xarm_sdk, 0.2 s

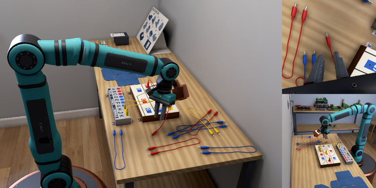R 538 -102 889, -17 -8 -98, -42 91 0, 22. Camera 20 -981 1604, 37 78 -51, 90 -43 1
arm.set_servo_cartesian([537.6, -101.8, 889.1, 179.9, -10.7, -155.1])
arm.set_gripper_position(168)

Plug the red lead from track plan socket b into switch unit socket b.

arm.set_servo_cartesian([536.9, -104.0, 884.5, 180.4, -11.3, -154.8])
